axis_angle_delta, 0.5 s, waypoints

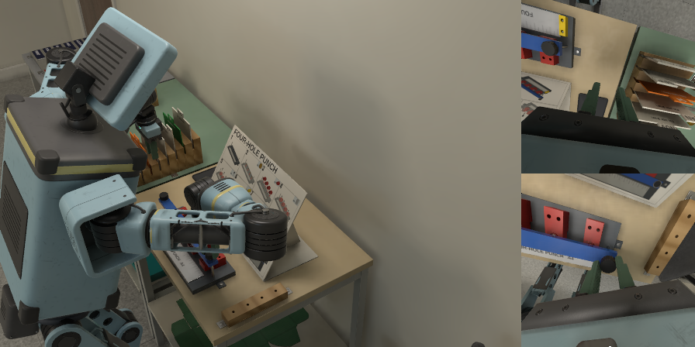R 301 -161 118, 1 -1 -100, 47 -88 1, 27. L 336 297 180, 1 -1 -100, 1 100 -1, 30. Base. Camera -164 -1276 1280, 40 69 -60, 85 -52 -4

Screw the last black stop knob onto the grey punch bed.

right position: -0.1 0.1 -0.4; rotation: 0.00 0.00 -1.00 30.0; gripper: 0.0
left position: 0.0 0.0 0.0
base: 0.0 0.0 0.0
